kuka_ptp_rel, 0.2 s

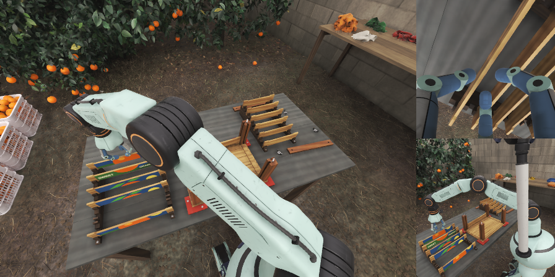R joints -39 50 57 -8 64 -138, 513 412 148, 7 0 -100, -100 0 -7, 31, tips 0 -23 147, 20 12 147, -20 12 146. Torso joints 277. Base. Head -18 52. Camera 44 186 721, 59 -20 -79, -32 -95 0

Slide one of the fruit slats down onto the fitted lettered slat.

PTP_REL {A1 0.19, A2 1.01, A3 0.68, A4 -0.10, A5 -1.72, A6 0.08}
GRIP(21.4)
